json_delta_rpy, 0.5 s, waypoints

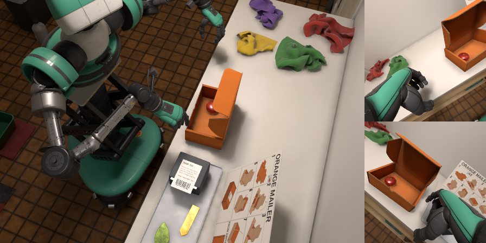R 452 -66 953, -2 10 -100, 96 27 0, 53, tips 15 2 124, 15 95 126, 6 43 75, -10 40 67, -22 39 60. L 376 378 954, -6 -22 -97, -100 -6 7, 41, tips 15 -19 124, 21 -75 125, 4 -75 126, -13 -76 122, -28 -78 109. Base. Camera 815 -678 2073, -25 47 -84, 88 48 0

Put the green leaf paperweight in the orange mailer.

{"right": {"position": {"x": 113.2, "y": -145.8, "z": 1.5}, "rotation": {"roll": 9.9, "pitch": 6.7, "yaw": 4.9}, "grip": 0.51, "thumb": {"thumb_x": 0.0, "thumb_y": 1.6, "thumb_z": 0.0}, "index": {"index_x": -0.1, "index_y": -4.5, "index_z": 0.0}, "middle": {"middle_x": 0.0, "middle_y": 0.0, "middle_z": 0.3}, "ring": {"ring_x": 0.0, "ring_y": 1.0, "ring_z": -1.0}, "little": {"little_x": 0.2, "little_y": 0.0, "little_z": 0.0}}, "left": {"position": {"x": 0.3, "y": 0.7, "z": -0.5}, "rotation": {"roll": 0.0, "pitch": 0.2, "yaw": -0.1}, "thumb": {"thumb_x": -0.1, "thumb_y": 0.3, "thumb_z": 0.6}, "middle": {"middle_x": 0.0, "middle_y": 0.2, "middle_z": -0.1}, "little": {"little_x": 0.0, "little_y": 0.4, "little_z": -0.2}}, "base": {"forward": 0.0, "left": 0.1, "turn_left": 0.0}}
